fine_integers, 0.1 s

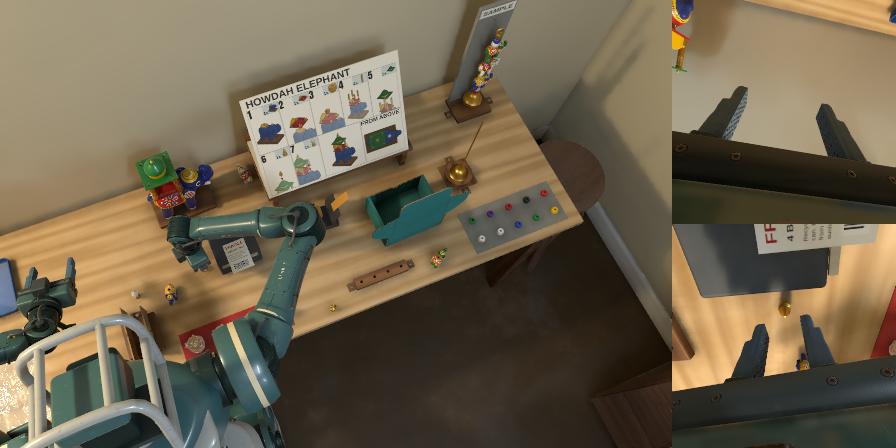R 417 -190 837, -1 0 -100, -99 -10 1, 36. L 479 114 1011, 87 -16 -47, 18 98 -1, 76. Base. Camera -172 -271 2325, 32 -18 -93, -45 -89 2
41749,-19006,83701,23274,-20990,-135,3561,47943,11386,101131,1748,20515,-1256,7568,0,0,0

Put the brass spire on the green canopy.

41701,-18985,83484,23345,-20911,-145,3561,47955,11393,101101,1748,20513,-1254,7568,2,0,0
